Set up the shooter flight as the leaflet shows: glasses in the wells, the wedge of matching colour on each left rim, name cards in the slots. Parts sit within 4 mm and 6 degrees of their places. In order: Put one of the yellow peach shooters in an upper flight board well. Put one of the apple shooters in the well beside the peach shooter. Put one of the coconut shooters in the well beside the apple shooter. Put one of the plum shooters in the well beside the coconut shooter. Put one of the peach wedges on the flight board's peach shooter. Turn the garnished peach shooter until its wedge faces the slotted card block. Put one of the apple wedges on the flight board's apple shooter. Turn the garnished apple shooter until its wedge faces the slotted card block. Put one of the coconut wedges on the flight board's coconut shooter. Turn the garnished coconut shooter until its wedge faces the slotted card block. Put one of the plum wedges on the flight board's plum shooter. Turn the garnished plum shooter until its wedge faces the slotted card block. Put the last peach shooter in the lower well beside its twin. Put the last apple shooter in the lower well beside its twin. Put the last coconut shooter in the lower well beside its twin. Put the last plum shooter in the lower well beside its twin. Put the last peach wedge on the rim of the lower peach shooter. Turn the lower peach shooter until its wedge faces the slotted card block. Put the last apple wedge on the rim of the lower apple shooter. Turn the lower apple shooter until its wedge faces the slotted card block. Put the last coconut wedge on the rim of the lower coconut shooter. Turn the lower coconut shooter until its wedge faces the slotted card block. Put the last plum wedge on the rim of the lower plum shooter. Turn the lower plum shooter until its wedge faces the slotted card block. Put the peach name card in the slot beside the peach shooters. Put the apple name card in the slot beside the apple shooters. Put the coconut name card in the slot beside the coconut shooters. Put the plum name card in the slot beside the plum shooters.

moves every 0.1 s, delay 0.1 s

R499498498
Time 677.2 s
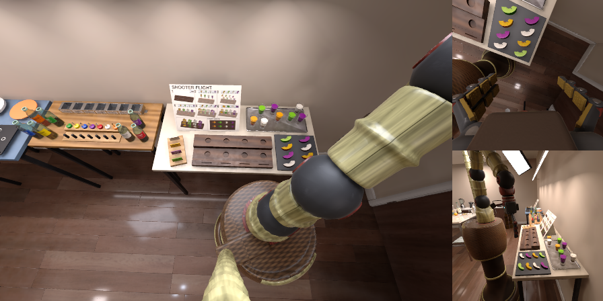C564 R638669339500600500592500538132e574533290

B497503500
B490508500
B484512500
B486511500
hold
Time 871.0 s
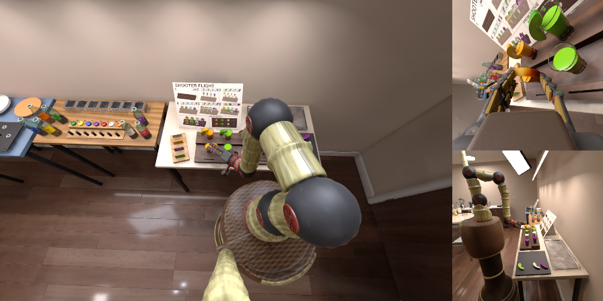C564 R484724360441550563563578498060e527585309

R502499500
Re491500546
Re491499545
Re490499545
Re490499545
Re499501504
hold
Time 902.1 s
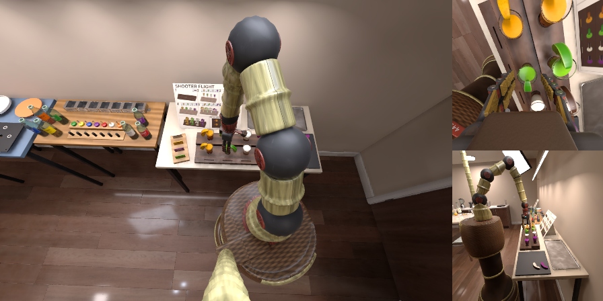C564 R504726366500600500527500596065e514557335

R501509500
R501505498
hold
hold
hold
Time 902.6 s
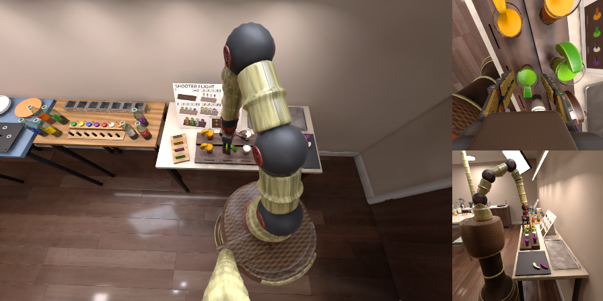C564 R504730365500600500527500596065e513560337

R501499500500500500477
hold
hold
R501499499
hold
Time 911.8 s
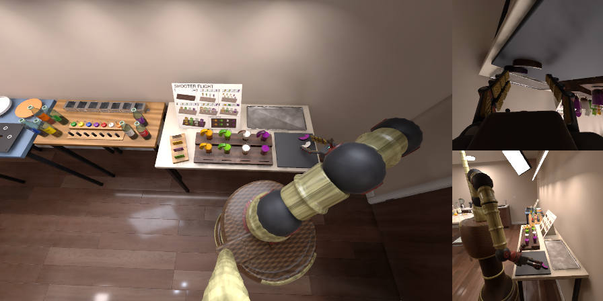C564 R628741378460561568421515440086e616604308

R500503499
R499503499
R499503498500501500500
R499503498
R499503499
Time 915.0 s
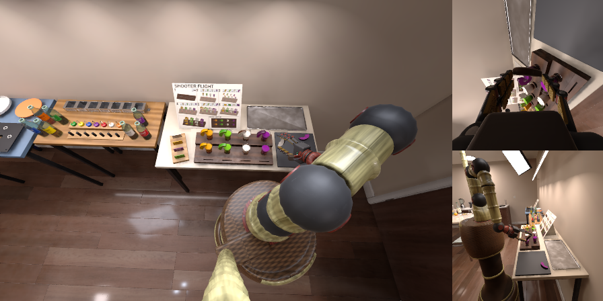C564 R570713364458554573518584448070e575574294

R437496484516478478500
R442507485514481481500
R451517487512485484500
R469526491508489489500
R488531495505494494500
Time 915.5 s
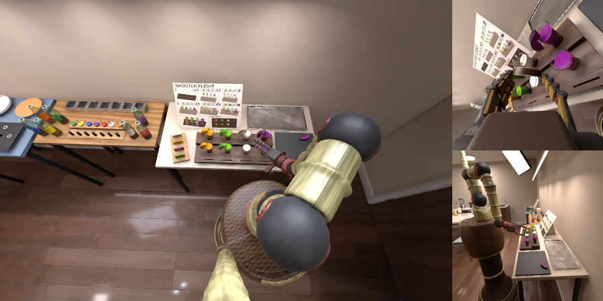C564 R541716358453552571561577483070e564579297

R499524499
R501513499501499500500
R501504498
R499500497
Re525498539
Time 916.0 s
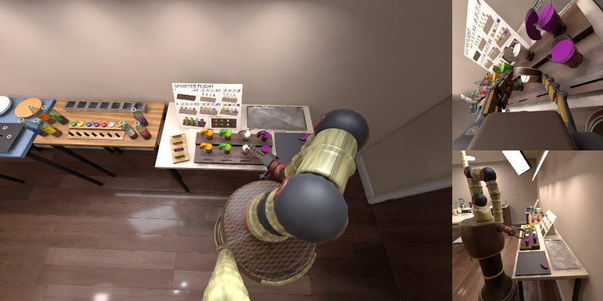C564 R539726357452551571564576489070e568586302

Re525498539
hold
hold
R501499499
R501499499
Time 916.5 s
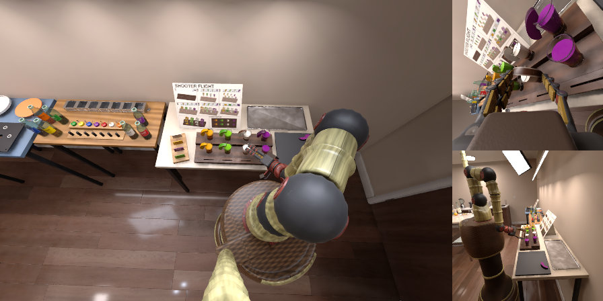C564 R539726357452551571564576489070e568586302

hold
hold
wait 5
R499499499e501500504
R498501499e503502508
R498503499e504504510
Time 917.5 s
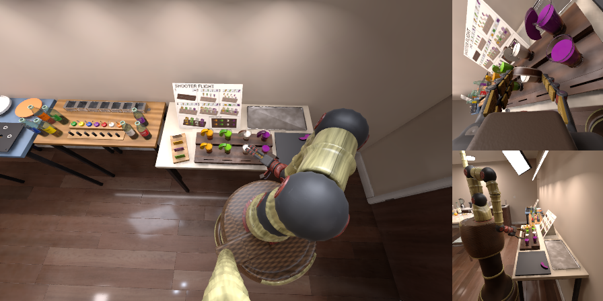C564 R539727357452551571564576489070e569587304

R499503499
R499502499
R498501499
R497500499
R498500499
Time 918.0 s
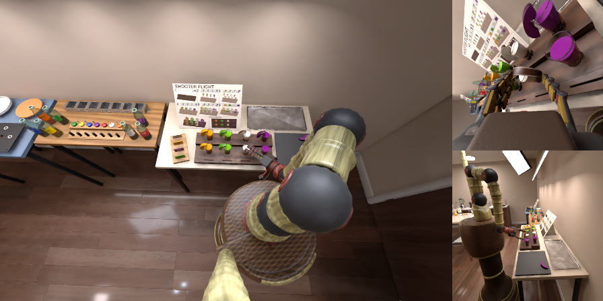C564 R538729357452551571564576489070e569589306

R498500499
R498501500
R499501500
R499501499
R499501499
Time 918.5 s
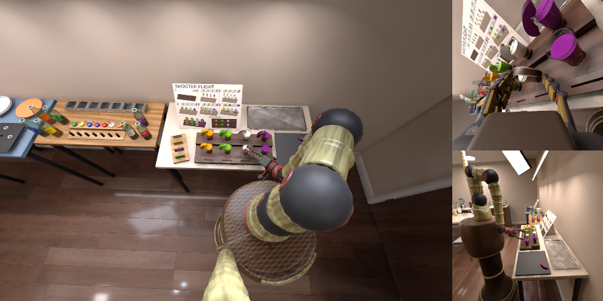C564 R537730358452551571564576489070e569591306

R499502499
R499502498
R500501498
R500500499
R500500499499500500500
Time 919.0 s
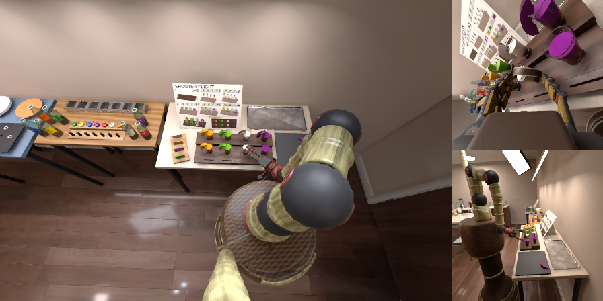C564 R537732358452551571564576489070e570592307

R500498499500500500500
hold
hold
hold
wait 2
R499499499500500502500e505504506
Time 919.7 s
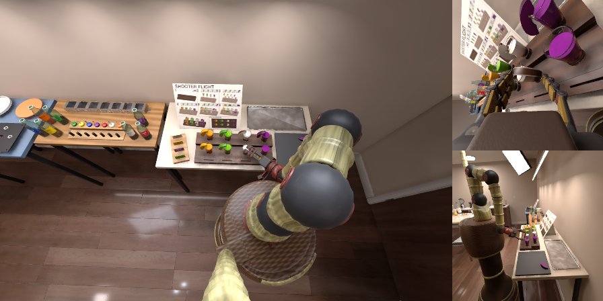C564 R538731358452551571564576489070e570592307

R499499499501500504500e511508510
R500499499502500505500e512510509
R500499499502500504511
hold
hold
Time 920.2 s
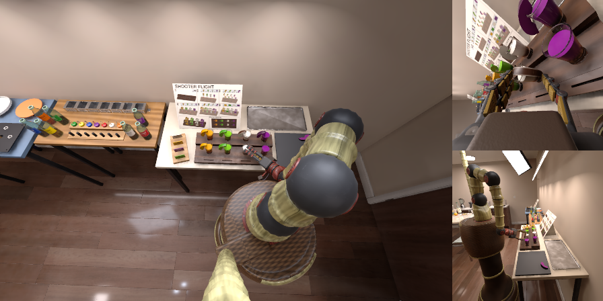C564 R537732357449547572559580490070e574595309

hold
R500499499
hold
hold
hold
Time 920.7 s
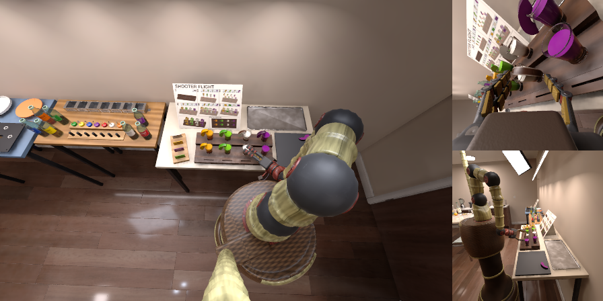C564 R537732358449547572559580490081e574596310

hold
hold
hold
R498498498
hold
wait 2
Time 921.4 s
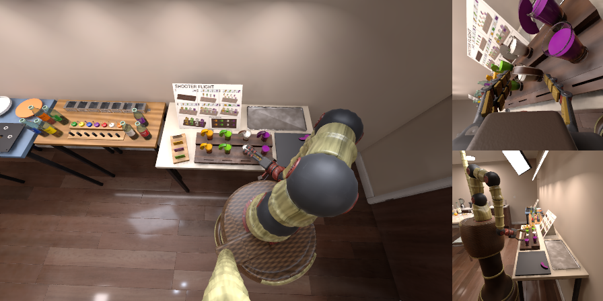C564 R537732357449547572559580490081e574595310

R504494492
R508488487500497498500
R507483489499489491500
R503481493498481484500
R499480498497474479500
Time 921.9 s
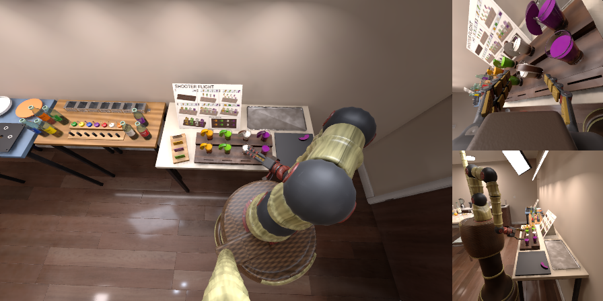C564 R539726354445554564570572499081e573584305

R497479500497469476500
R497480503497467474500
R496482505496466473483
R494485507496466473500
R493488510496467474500
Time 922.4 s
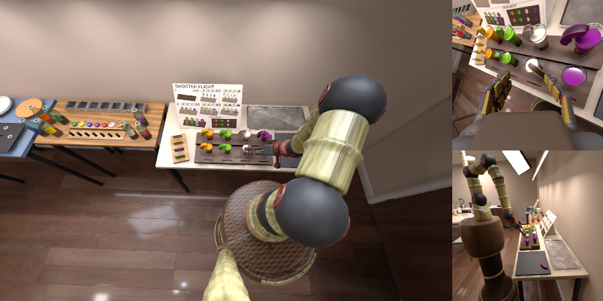C564 R538717356452583527583534544081e558560306

R491493513497467474500
R491497515497468475500
R491500514498474479500
R493502511498480484500
R494502508499483486500
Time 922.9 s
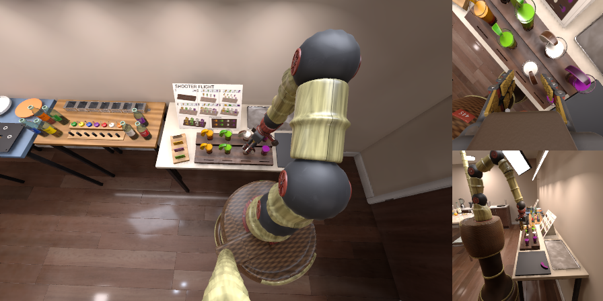C564 R534716362483598504558507581064e543551319

R494504507499484488500
R495508506499486489500
R496510504499489491500
R498509502
R500506499
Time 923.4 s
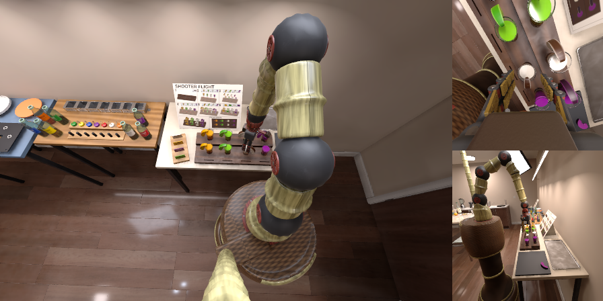C564 R532721365500600499540501592064e535553329

R501502498501500500500
hold
hold
hold
hold
hold
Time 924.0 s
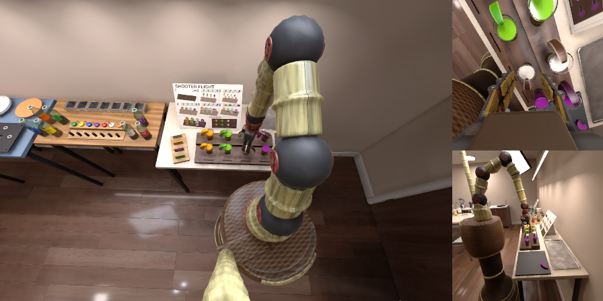C564 R532722365500600500540500592064e534554330

hold
R501499499
hold
hold
hold
R500505498
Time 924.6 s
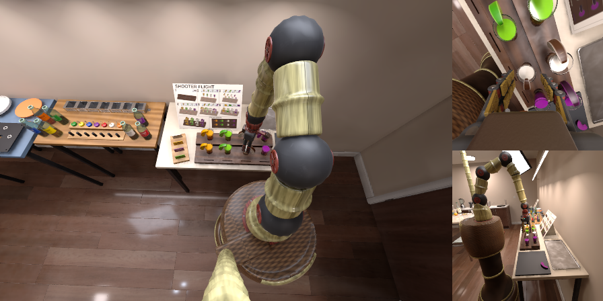C564 R532722365500600500540500592064e534554330

R500512497
R499516498
R500514499
R500509499
R500504499
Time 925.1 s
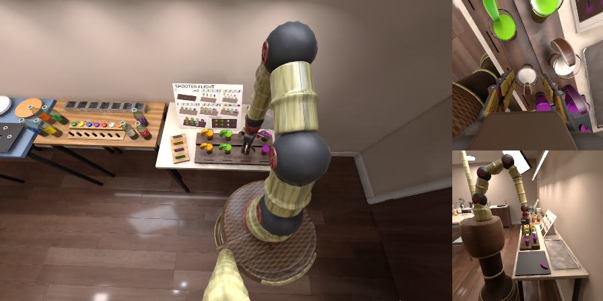C564 R532729364500600500540500592064e534559335

R500501499
hold
hold
R500499499500500500478
hold
hold
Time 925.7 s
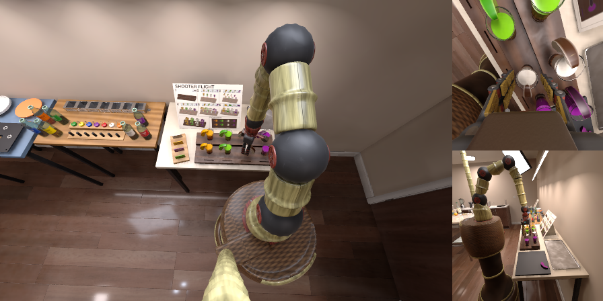C564 R532730365500600500540500592064e534560336

hold
R501499498
hold
hold
hold
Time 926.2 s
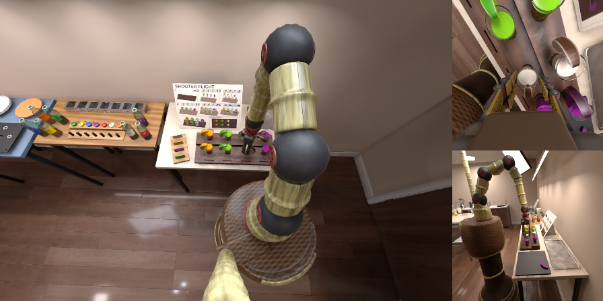C564 R532730364500600500540500592049e534560336

hold
hold
R500498499500500500490
hold
hold
hold
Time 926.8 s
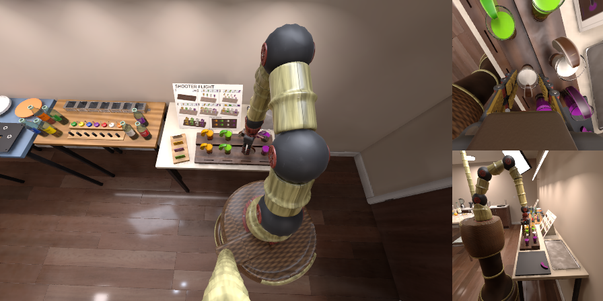C564 R532730364500600500540500592049e534560336

hold
hold
R500498499500508500500
R500498499500518500500
R499498498500528500500
R499498498500536500500
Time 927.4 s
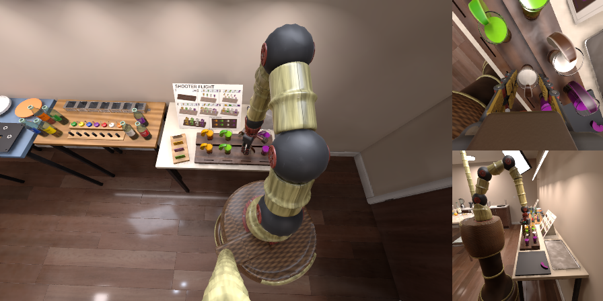C564 R532730364500600500561500579048e534560336

R499498498500542501500
R499498498500546501500
R499498498500547500500
R499498499500547500500
R499498499500548500500
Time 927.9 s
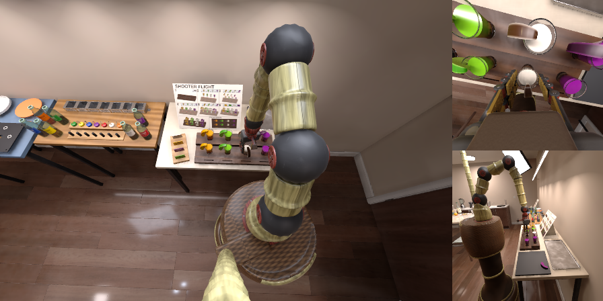C564 R531730364500600500600500505048e533560336

R499498499500548500500
R499498499501548501500
R499498500501548501500
R499498500500546500500
R499498500500542500500
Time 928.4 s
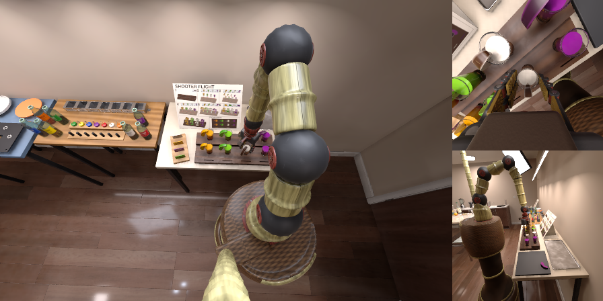C564 R531730364500600500566500425048e533560336

R499498500500538500500
R500498500500534501500
R500498500500529501500
R500499500501524500500
R500499500501519500500
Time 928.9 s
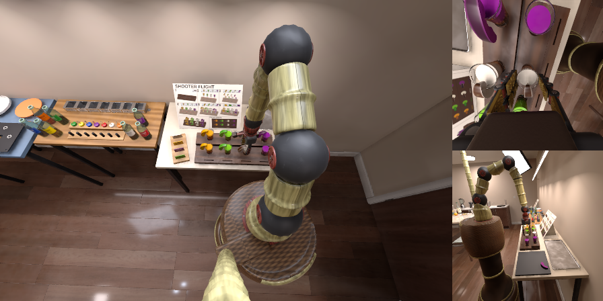C564 R530730365500600500511500401048e533560335

R500499500500514500512
R500499500500508500500
hold
hold
hold
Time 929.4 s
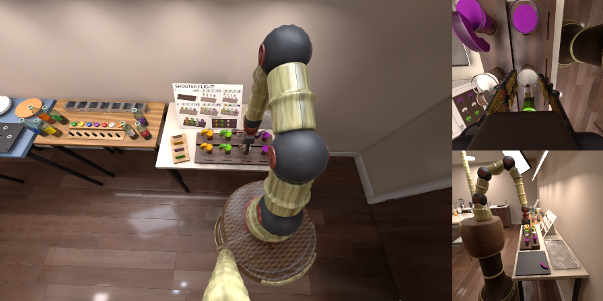C564 R530730365500600500497500400054e533561336

hold
hold
hold
R500482499501501501500
R502465499501502502526
R513452502503505504500
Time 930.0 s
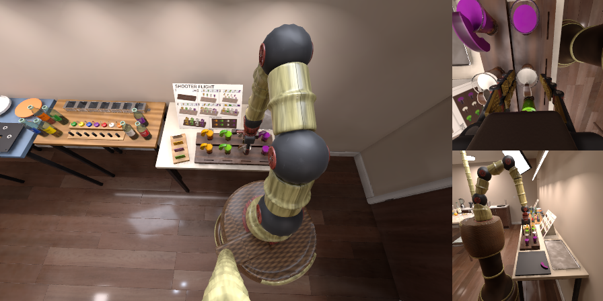C564 R531725365499600501497501400061e534554330

R526450504506509507500
R542459510508512509500
R556475513508513511500
R563490516509515512500
R565501517510516512500
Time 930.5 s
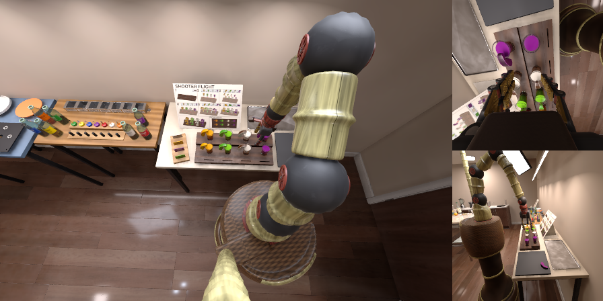C564 R551706371484598515476511404072e553547312

R564508516511516512500
R563512516511517512500
R561516515512518512500
R560519514512518513500
R560522514512517512500
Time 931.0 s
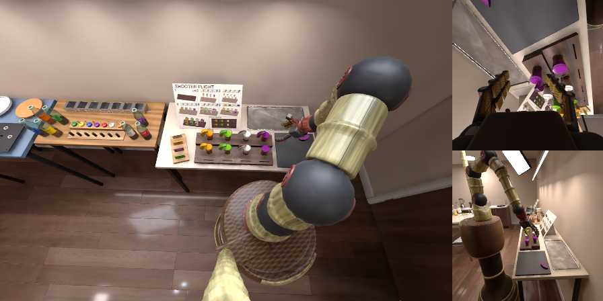C564 R584713380470586542444519420087e576565309

R560523514511517512500
R558526514511516511500
R556528514510515510500
R552529513509514509500
R547529511508512508500
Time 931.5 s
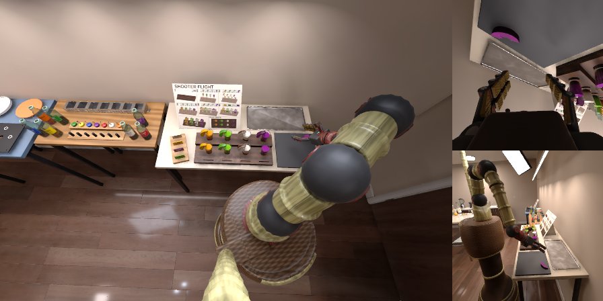C564 R616727389468568566419517443087e600592310

R531527506505508505500
R515523503503505502500
R503516501
R498510499
R498504499
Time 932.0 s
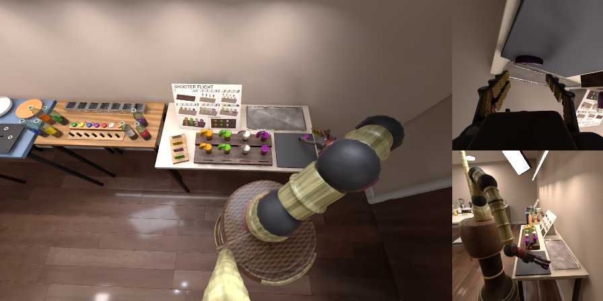C564 R629739392470561574413514453087e607606311

hold
hold
hold
hold
hold
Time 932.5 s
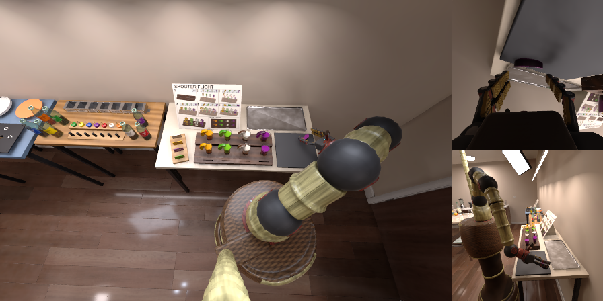C564 R629740392470561574413515453087e607606311

R498498499
hold
R498498498
hold
hold
hold
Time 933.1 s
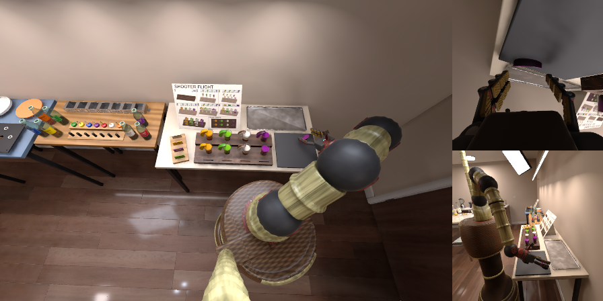C564 R628740392470561573413514453087e607606311

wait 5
R499499499
R500501500
R500503500
R500503499
R499503499
R499503499500500500500
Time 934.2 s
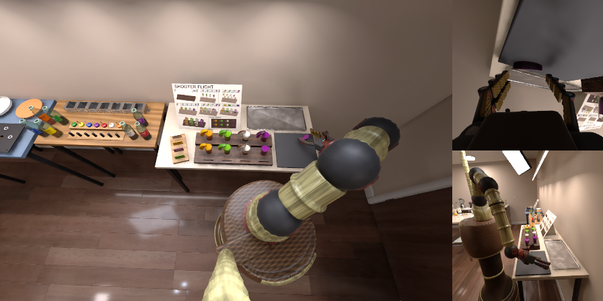C564 R628743392470561573413514453087e607608312

R499503499
R500503499
R500503498
R499503498
R499503499
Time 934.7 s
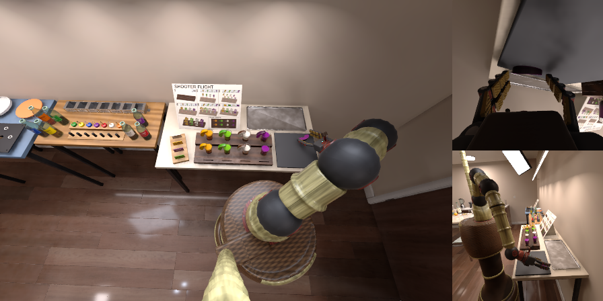C564 R628745392470561573413514453087e608611312

hold
hold
R500498499500500500472
R499498498
hold
hold
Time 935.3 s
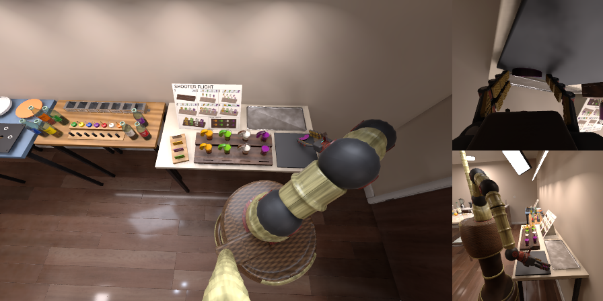C564 R628746392470561573413514453087e608611312

hold
hold
hold
hold
hold
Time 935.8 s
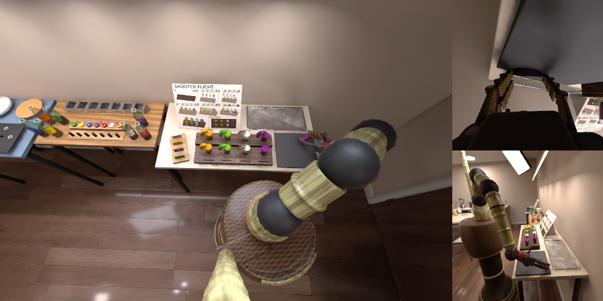C564 R628746392470561573413514453068e608611313

hold
hold
hold
hold
hold
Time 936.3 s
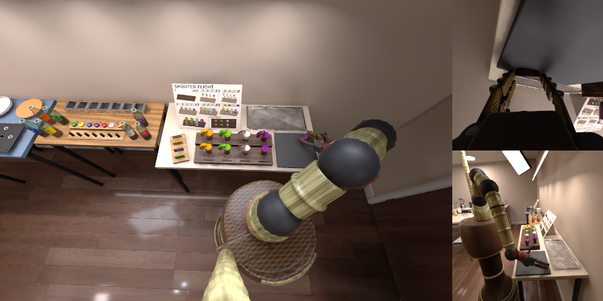C564 R628746392470561573413514453060e608611313

R498489499501499499500
R495479496502497497500
R483473489506491490500
R469473480510485483500
R461475475514480478500
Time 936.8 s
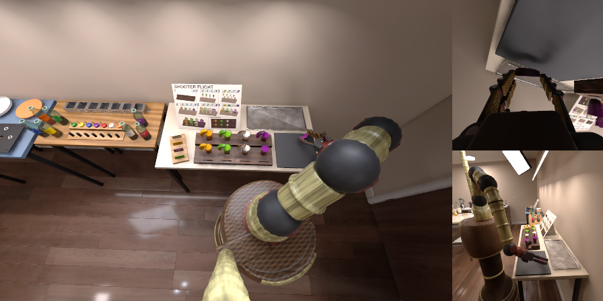C564 R621737388470559575423531444060e602602308

R459477474516476475500
R459480475516474474500
R461483476517474473500
R462485477517474473500
R462485476517474474500
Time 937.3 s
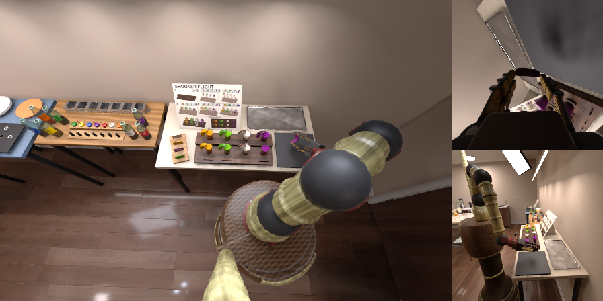C564 R600727375463553577479576438060e591594298

R462485476517474474500
R459486474517474473500
R457487473517475473500
R455488472516475474500
R458492474514479478500
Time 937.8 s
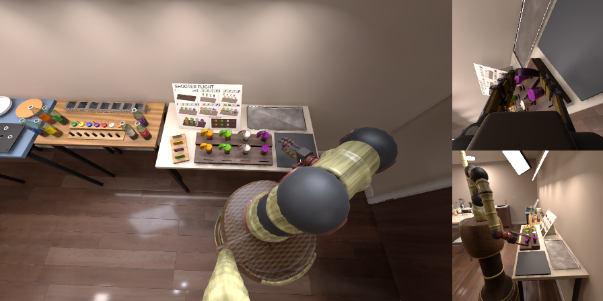C564 R578720362455550573545584470060e580587290

R465498478511483484500
R478508486506489491500
R491515494502495496500
R498514497
R500509498
